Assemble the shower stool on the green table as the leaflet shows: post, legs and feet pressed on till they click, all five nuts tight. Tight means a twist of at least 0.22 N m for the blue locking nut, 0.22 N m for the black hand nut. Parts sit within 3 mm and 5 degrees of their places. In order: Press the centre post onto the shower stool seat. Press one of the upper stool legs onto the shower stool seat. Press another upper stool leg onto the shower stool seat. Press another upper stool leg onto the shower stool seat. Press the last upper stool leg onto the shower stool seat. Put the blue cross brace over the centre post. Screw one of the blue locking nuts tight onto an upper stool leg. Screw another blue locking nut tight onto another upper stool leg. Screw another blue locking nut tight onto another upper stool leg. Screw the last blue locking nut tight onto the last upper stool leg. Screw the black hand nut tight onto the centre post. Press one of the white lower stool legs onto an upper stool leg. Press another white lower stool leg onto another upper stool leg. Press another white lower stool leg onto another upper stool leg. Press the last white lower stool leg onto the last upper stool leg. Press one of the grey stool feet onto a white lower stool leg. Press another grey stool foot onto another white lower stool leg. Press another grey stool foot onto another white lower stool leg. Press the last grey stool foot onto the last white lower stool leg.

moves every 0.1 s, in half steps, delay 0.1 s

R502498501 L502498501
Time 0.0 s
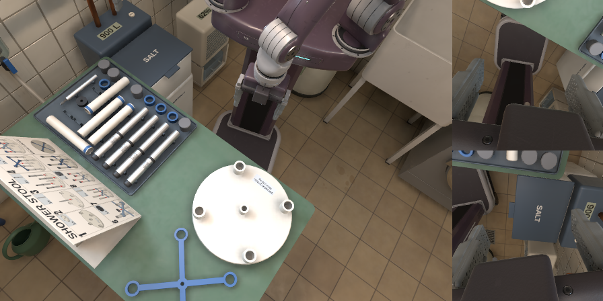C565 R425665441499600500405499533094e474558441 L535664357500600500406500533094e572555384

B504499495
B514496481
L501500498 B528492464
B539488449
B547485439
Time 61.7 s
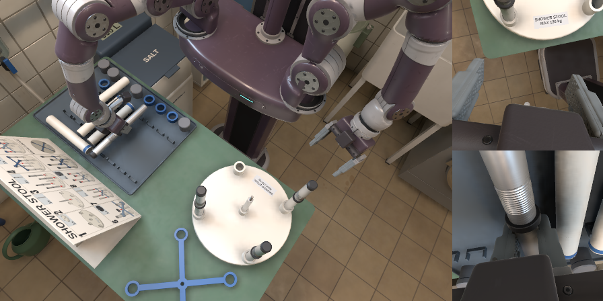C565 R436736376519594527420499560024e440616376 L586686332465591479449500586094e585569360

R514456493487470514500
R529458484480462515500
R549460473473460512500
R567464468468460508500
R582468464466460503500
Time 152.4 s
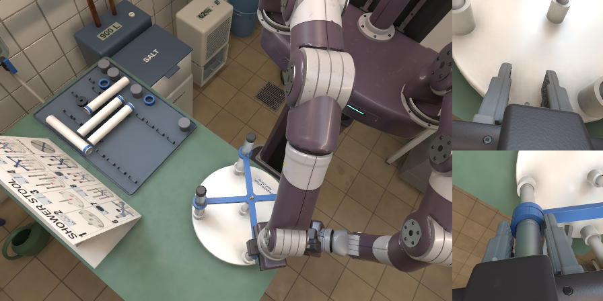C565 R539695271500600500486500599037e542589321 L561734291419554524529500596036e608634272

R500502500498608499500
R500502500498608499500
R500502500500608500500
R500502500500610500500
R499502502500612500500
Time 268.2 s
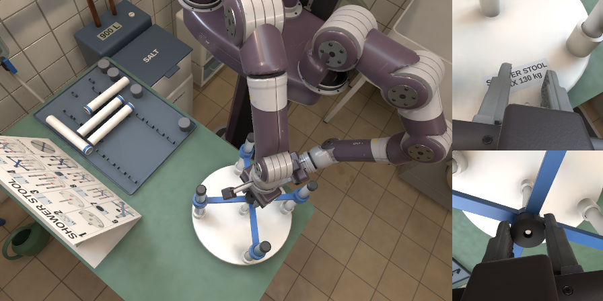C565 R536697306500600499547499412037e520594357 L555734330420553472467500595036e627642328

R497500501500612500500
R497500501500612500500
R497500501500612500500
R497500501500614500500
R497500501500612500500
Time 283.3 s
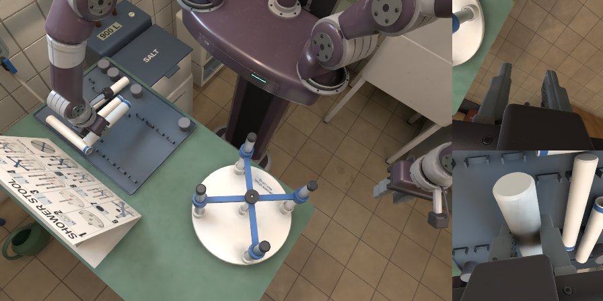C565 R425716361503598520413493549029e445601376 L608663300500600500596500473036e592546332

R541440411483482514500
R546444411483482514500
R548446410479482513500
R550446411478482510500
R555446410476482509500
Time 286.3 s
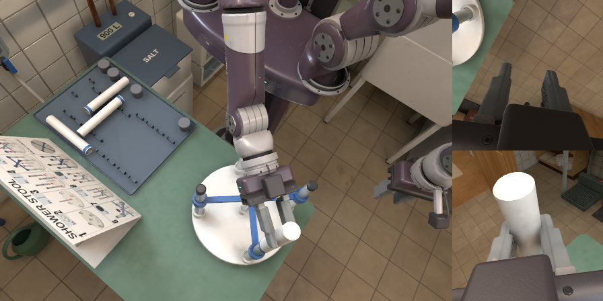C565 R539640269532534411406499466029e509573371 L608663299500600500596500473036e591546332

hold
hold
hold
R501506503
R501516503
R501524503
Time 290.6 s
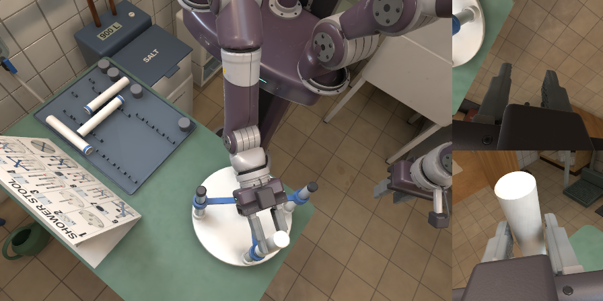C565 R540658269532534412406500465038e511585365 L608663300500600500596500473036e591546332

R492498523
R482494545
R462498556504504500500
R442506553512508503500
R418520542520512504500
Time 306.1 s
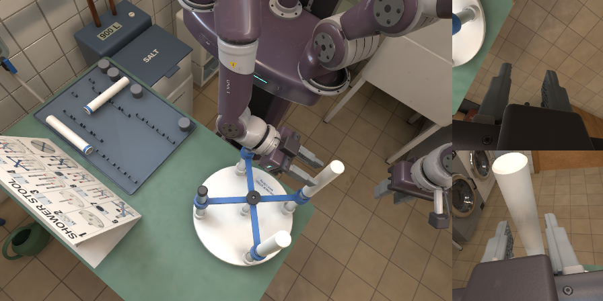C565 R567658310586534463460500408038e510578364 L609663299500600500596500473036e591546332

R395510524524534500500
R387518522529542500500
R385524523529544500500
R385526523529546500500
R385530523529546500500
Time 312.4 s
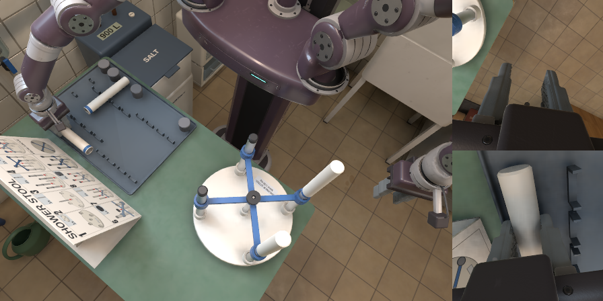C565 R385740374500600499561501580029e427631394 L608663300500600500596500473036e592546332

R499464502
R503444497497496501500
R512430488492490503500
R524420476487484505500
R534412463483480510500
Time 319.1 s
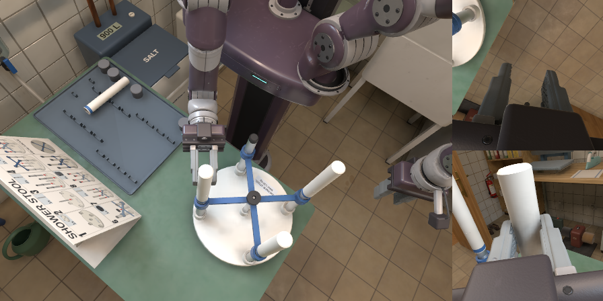C565 R503657302505500400400499495029e499589370 L608663299500600500596500473036e591546332

hold
hold
R498500504
R498506504
hold
R503502503
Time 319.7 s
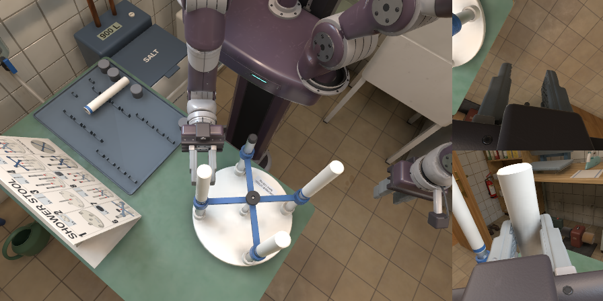C565 R502657302504500400400500496029e499589370 L608663300500600500596500473036e591546332

hold
hold
R503502503500500500510
R503502503500500500509
hold
hold
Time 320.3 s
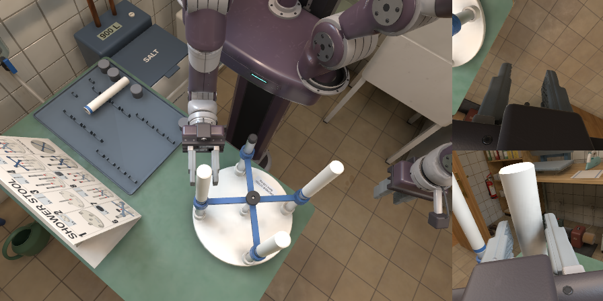C565 R503657302505500400400500495038e499590370 L608663299500600500596500473036e592546332

R496498518
R496494540
R485496554503502493500
R467502560506506481500
R444514558509510465500
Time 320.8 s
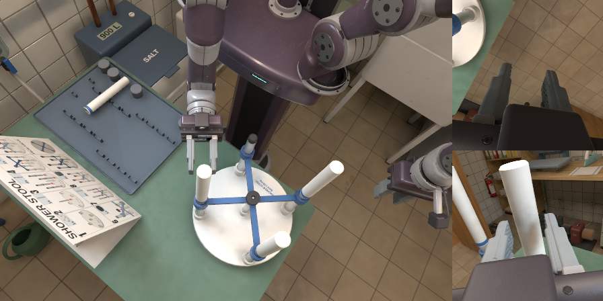C565 R501657310503502400400504497038e499588372 L608663300500600500596500473036e591546332

R421526555514516449500
R408538551517522442500
R403544547518528440500
R406548546516530444500
R410548546515532446500
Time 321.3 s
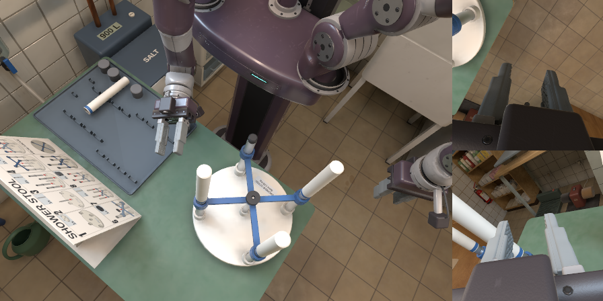C565 R479666323490517402414548517038e485588375 L608663300500600500596500473036e591546332

R414548547514534447500
R417550549514536449500
R420550552511540450500
R422550557511542450500
R427548562508542451500
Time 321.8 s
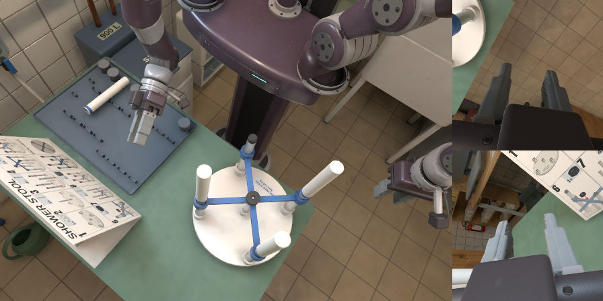C565 R457679335472536411455577545038e469590379 L608663300500600500596500473036e592546332

R433548562508542453500
R438548567508544453500
R441546570505546454500
R445544574504548456500
R448544578504550456500
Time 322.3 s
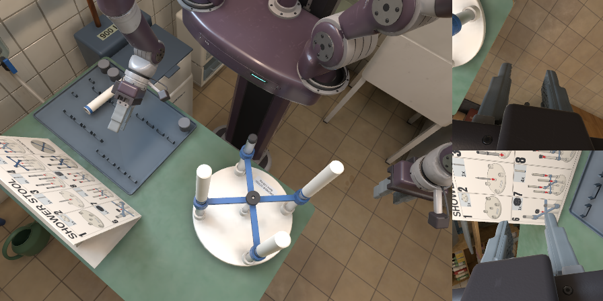C565 R442691350462554425505582556038e456592386 L608663300500600500596500473036e592546332

R454544580501550457500
R457540584501552459500
R462540586501554459500
R464538587499556458500
R468538588499556458500
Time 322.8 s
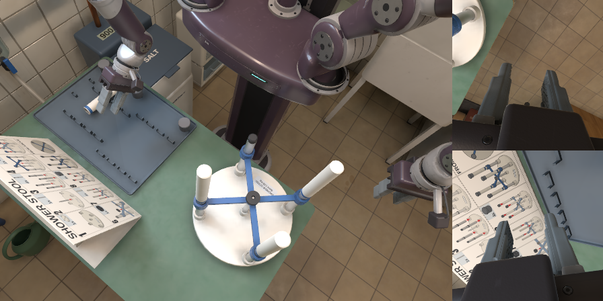C565 R429704374456573447565566538038e444594398 L608663300500600500596500473036e592546332

R471538590498556460500
R476538594498560460500
R480538594496560459500
R483540593496560459500
R485544589496562459500
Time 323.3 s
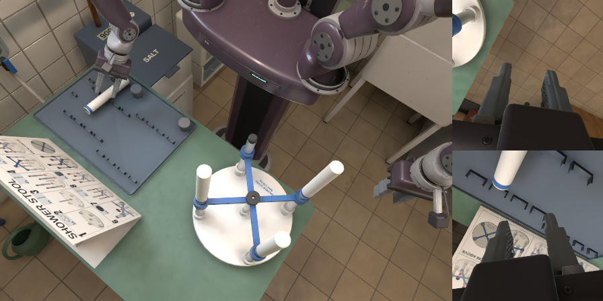C565 R422714398464586465593536492038e434596415 L608663300500600500596500473036e592546332

R489546578495560461500
R493550565495556463500
R497548547496548470500
R499540528499536478500
R501524513499522487500
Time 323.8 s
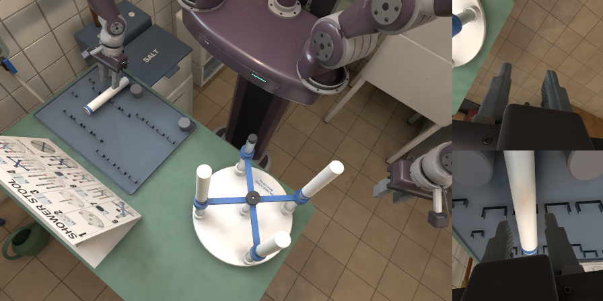C565 R420727415479594474584504446038e427603430 L608663300500600500596500473036e592546332

R500510504
hold
hold
hold
hold
R499512502500500500500
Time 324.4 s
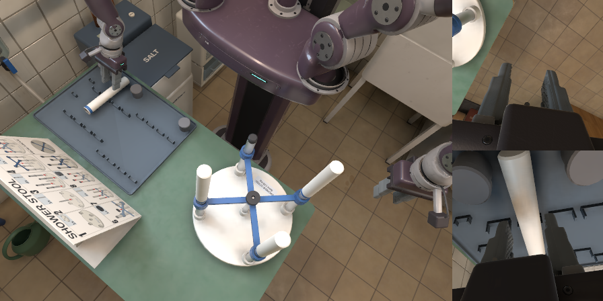C565 R420729415481595475580500441038e426606431 L608663300500600500596500473036e592546332

R499526502
R502538501
R502540501
R500534500
R500524500500502500500
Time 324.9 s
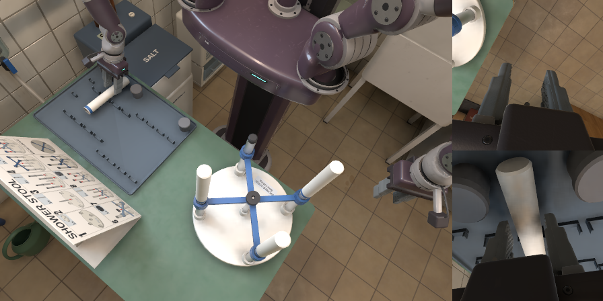C565 R420737415481595475580500441038e425613431 L608663300500600500596500473036e592546332

R500512500
hold
hold
R501498503500500500462
hold
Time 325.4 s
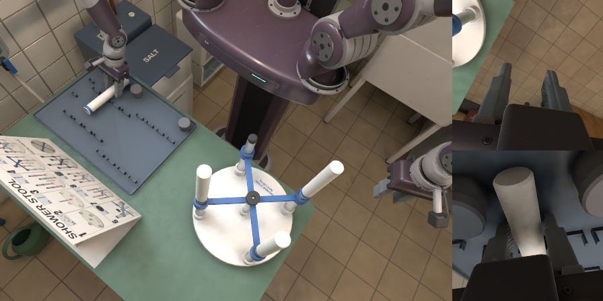C565 R420740415481595475580500440038e425616430 L608663300500600500596500473036e592546332

hold
hold
R500496500
R500476500
R501454498499498502500
R505440489499486508500
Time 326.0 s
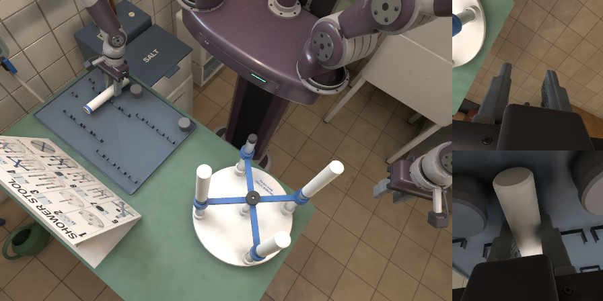C565 R419738416481595475580500440029e425615431 L608663300500600500596500473036e592546332

R508432477498470514500
R514426458495454522500
R520424439492442529500
R527426424490436533500
R532430418490434533500
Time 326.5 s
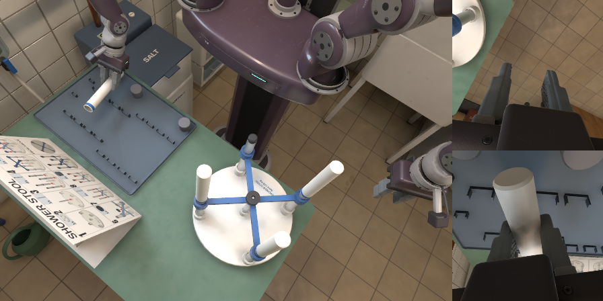C565 R422720407475591466593513467029e428599427 L608663300500600500596500473036e592546332

R535434415490434533500
R540436415490436533500
R545438413488438532500
R548440416486438531500
R549440419485438533500
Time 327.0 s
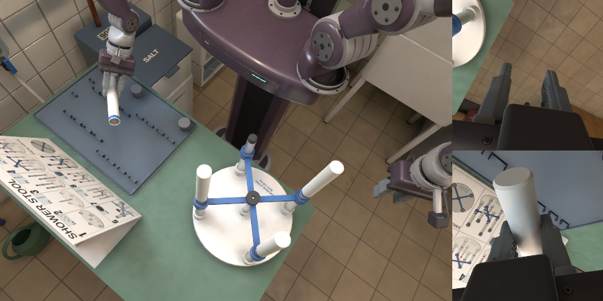C565 R431703385475580446589541519029e435589415 L608663300500600500596500473036e592546332

R552440422485440535500
R555442426483442534500
R557442429484442532500
R561442435482444531500
R562440438481444533500
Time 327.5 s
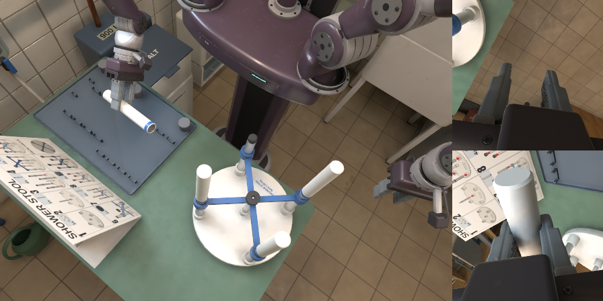C565 R443690366485567428557566550029e443582404 L608663300500600500596500473036e592546332

R565440441478446534500
R567440447478446534500e541476477
R569440452477448533500e541474481
R571440457477448533500e541474481
R573440462475450533500e540476483
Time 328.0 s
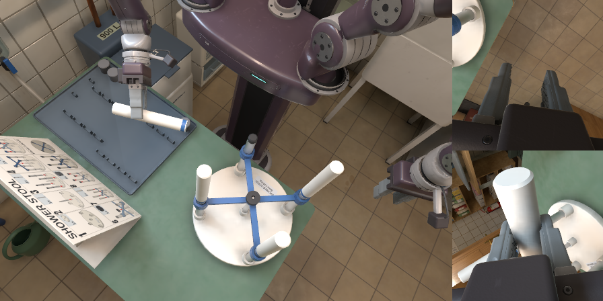C565 R462673349507551414501586551029e454575397 L608663300500600500596500473036e591546332

R574440465475450533500e541476487
R576442470472450534500e540478489
R577442475470452533500e541478492
R579444480470452533500e542480494
R582444484468452532500e541478496
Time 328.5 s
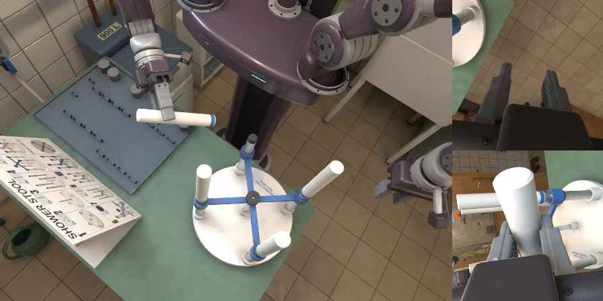C565 R480659340529539413460588526029e465568394 L608663300500600500596500473036e591546332

R582446488466454533500e543480497
R584446493466454533500e541480501
R584450498464454532500e543480506 Le501500498
R584452502464456532500
R584458507462456531500
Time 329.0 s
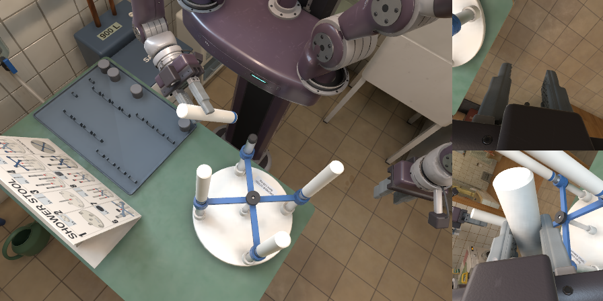C565 R504644336556526422432569475029e477562394 L608663300500600500596500473036e591546333

R586462509459456532500e533484495
R583472510458456532500e531490490
R580484511457458533500e532496488
R573500513459462532500
R562512512462466531500
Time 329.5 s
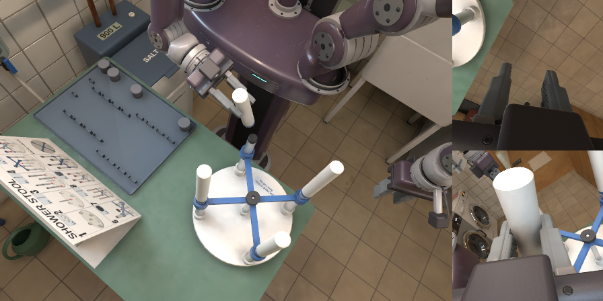C565 R526636338576521439435531430029e487559393 L608663300500600500596500473036e592546332

R547520512469474526500
R532518507477482518500
R515512505489490510500
hold
hold
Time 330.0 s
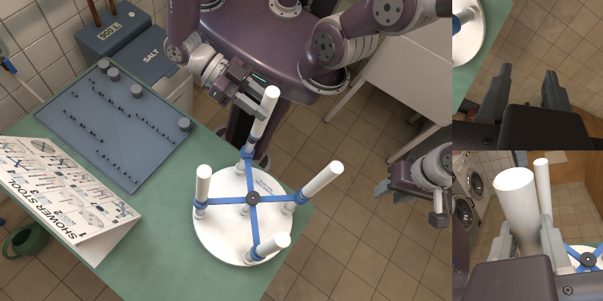C565 R538640339583524450448500414029e491561390 L608663300500600500596500473036e592546332

hold
hold
R497506503
R495514502
R495518502
R497522501
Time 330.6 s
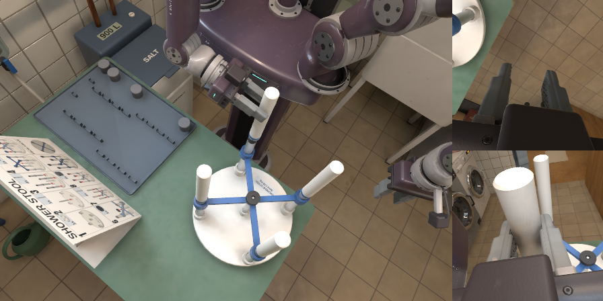C565 R537642339583524450449500414029e491563389 L608663300500600500596500473036e592546332

R499528502
R498536504
R498542504
R499546502
R499544502
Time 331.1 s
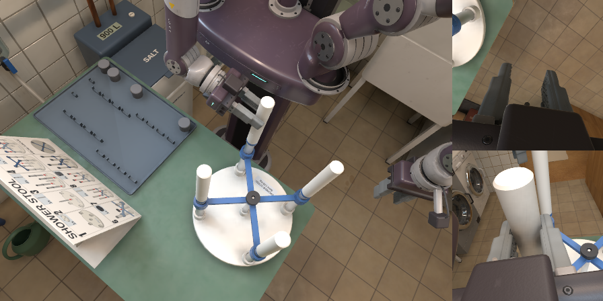C565 R537650339583524450449500414029e490570384 L608663300500600500596500473036e592546332

R498536504
R498526504501502503500
R498518504
R498520504502500505500
R499524502
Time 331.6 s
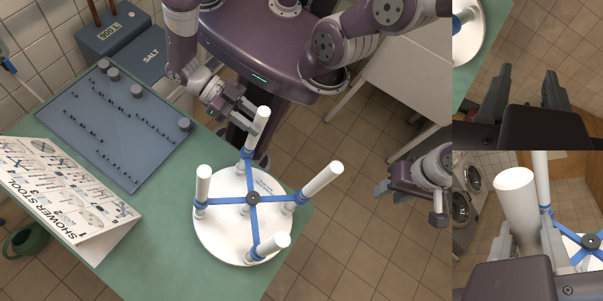C565 R537658339583524450448499414029e489577379 L608663300500600500596500473036e592546332

R499524502
hold
hold
hold
R501508503503500503500
R499500502500500500500
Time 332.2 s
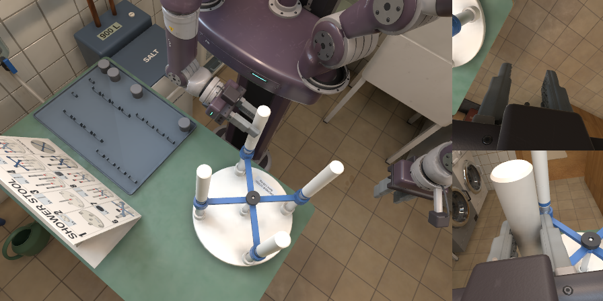C565 R537660339583524450448499414029e489578378 L609663300500600500596500473036e592546332

R499494502
R501488503
hold
R498488504
R498490505
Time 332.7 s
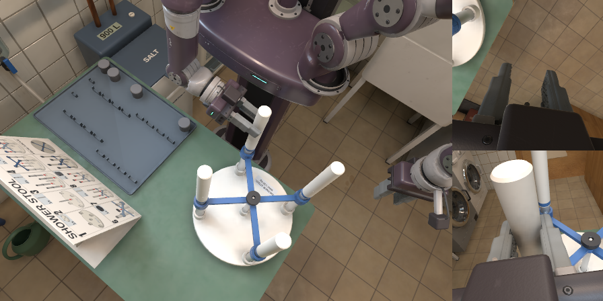C565 R537659338583525450448500414029e490577379 L608663299500600500596500473036e591546332

hold
hold
hold
R498500504
R498506504
R499506502
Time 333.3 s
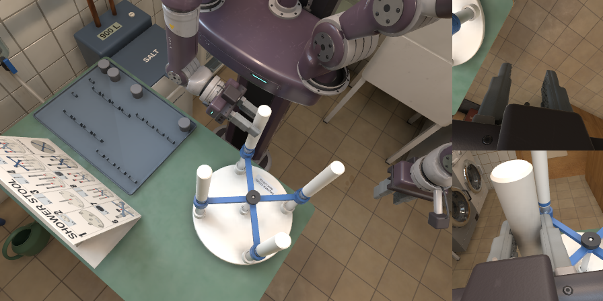C565 R537659339583525450448500414029e489577379 L608663299500600500596500473036e591546332

hold
R499500502
hold
R499500502501500498525
hold
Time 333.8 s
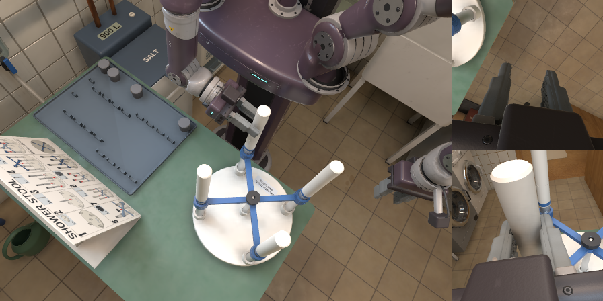C565 R537660339583524450448499414029e489578379 L608663300500600500596500473036e592546332

hold
hold
R495500507
R480496515
R463492525499500502500
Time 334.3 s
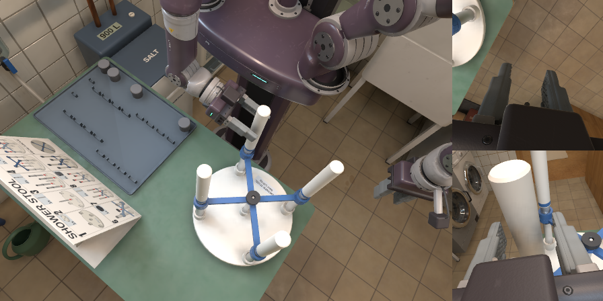C565 R537660339583524450448500414054e489578378 L608663300500600500596500473036e592546332

R457494527499502508500
R461502524498504514500
R465522520498506523500
R468542514499508532500
R466562513500508535500
